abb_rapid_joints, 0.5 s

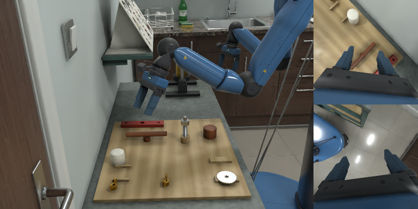R joints 46 -10 126 7 -111 90, 307 -412 851, 15 1 -99, 72 -69 10, 94. L joints 11 21 102 -15 -97 -150, 601 377 947, 37 33 -87, 71 -70 3, 62. Torso joints 661. Base. Camera 340 1360 1408, 19 -89 -40, -98 -19 -4
T_ROB_R: MoveAbsJ [46.0,-9.5,126.4,7.4,-111.1,90.4], vmax, fine, tool0;
T_ROB_R: g_MoveTo 94.0;
T_ROB_L: MoveAbsJ [11.2,20.6,102.5,-14.8,-96.9,-150.4], vmax, fine, tool0;
T_ROB_L: g_MoveTo 61.8;
Set_torso [661.1];
Set_base [0.0,0.0,0.0];

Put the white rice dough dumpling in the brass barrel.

T_ROB_L: MoveAbsJ [21.3,32.2,78.5,-12.6,-85.0,-153.2], vmax, fine, tool0;
Set_base [-0.1,0.0,0.0];
